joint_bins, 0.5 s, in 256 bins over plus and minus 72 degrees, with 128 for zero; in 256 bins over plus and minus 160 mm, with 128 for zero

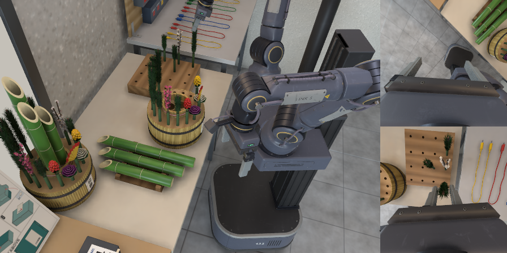R joints -21 -7 -55 111 -19 46 -18, 343 -459 294, 30 -6 -95, -18 -98 0, 30. L joints -23 -15 -31 95 -28 93 5, 295 403 433, 3 1 -100, 26 -97 0, 110. Torso joints 525. Base. Camera 465 936 1142, -6 -67 -74, -100 5 3

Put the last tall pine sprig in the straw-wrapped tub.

126 118 150 112 120 159 137 61 128 128 128 128 128 128 128 255 128 128 128 128
